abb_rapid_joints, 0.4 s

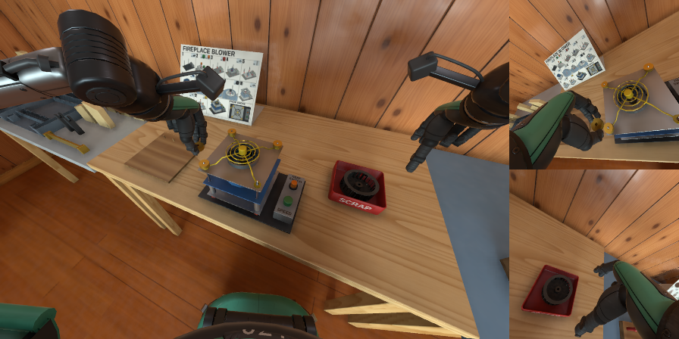R joints 117 82 -95 132 -116 94 -99, 438 -322 228, 0 0 -100, 82 -57 0, 96, tips 15 -12 123, 23 106 124, 6 106 126, -10 40 66, -22 39 60. L joints 107 65 -84 137 67 -86 73, 427 158 231, 1 0 -100, -100 -2 -1, 19, tips 15 -29 124, 23 -63 126, 6 -62 125, -10 -42 56, -22 -42 51. Torso joints 233. Base. Head 4 41. Camera 142 6 481, 65 5 -75, 7 -100 -1
T_ROB_R: MoveAbsJ [116.8,82.1,-95.2,132.0,-115.9,94.0,-98.8], vmax, fine, tool0;
T_ROB_R: g_MoveTo 96.0;
T_ROB_R: Set_thumb [15.4,-12.3,123.0];
T_ROB_R: Set_index [23.4,106.0,124.1];
T_ROB_R: Set_middle [6.1,106.2,125.5];
T_ROB_R: Set_ring [-9.9,40.1,65.9];
T_ROB_R: Set_little [-21.5,38.7,59.8];
T_ROB_L: MoveAbsJ [107.1,64.8,-83.6,136.8,67.4,-86.0,72.9], vmax, fine, tool0;
T_ROB_L: g_MoveTo 18.7;
T_ROB_L: Set_thumb [15.0,-28.9,124.2];
T_ROB_L: Set_index [23.5,-62.8,125.5];
T_ROB_L: Set_middle [5.9,-62.4,125.1];
T_ROB_L: Set_ring [-10.4,-42.5,56.0];
T_ROB_L: Set_little [-21.9,-41.5,51.0];
Set_torso [232.9];
Set_base [0.0,0.0,0.0];
Set_head [4.0,41.1];

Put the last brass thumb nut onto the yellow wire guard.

T_ROB_R: MoveAbsJ [116.5,82.2,-95.4,132.1,-116.1,93.8,-98.7], vmax, fine, tool0;
T_ROB_R: Set_thumb [15.5,-12.4,123.2];
T_ROB_R: Set_index [23.4,106.0,124.2];
T_ROB_R: Set_middle [6.0,106.7,125.5];
T_ROB_R: Set_ring [-9.9,40.0,65.9];
T_ROB_R: Set_little [-21.3,38.6,59.8];
T_ROB_L: MoveAbsJ [117.0,31.8,-93.3,126.1,79.1,-110.9,129.8], vmax, fine, tool0;
T_ROB_L: g_MoveTo 4.1;
T_ROB_L: Set_thumb [16.1,-44.3,119.6];
T_ROB_L: Set_index [23.0,-55.0,123.5];
T_ROB_L: Set_middle [5.8,-56.4,122.8];
T_ROB_L: Set_ring [-10.6,-42.7,55.8];
T_ROB_L: Set_little [-21.4,-41.5,50.9];
Set_torso [234.9];
Set_base [-0.1,0.0,0.0];
